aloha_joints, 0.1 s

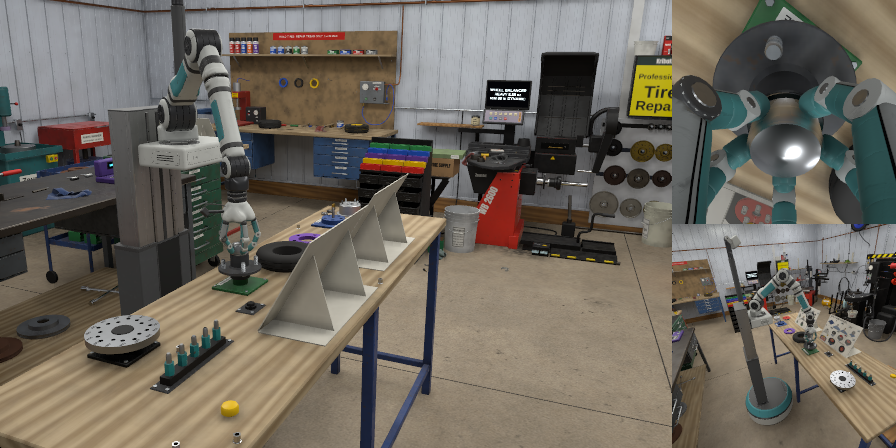R joints 32 44 110 1 26 -105, 473 -254 128, 0 1 -100, 31 95 1, 43, tips 0 -29 146, 29 -9 146, 18 25 146, -17 24 146, -27 -9 146. Torso joints 936. Base. Camera 1415 -1658 670, -39 88 -27, 91 40 1
[0.555, 0.775, 1.920, 0.013, 0.450, -1.827, 0.27, 0.000, -0.029, 0.146, 0.029, -0.009, 0.146, 0.018, 0.025, 0.146, -0.017, 0.024, 0.146, -0.027, -0.009, 0.146, 0.936, 0.000, 0.000, 0.000]

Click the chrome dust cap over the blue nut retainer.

[0.554, 0.780, 1.918, 0.012, 0.448, -1.825, 0.18, 0.000, -0.006, 0.133, -0.004, 0.003, 0.125, -0.003, -0.003, 0.124, 0.003, -0.003, 0.126, 0.006, 0.002, 0.125, 0.936, 0.000, 0.000, 0.000]
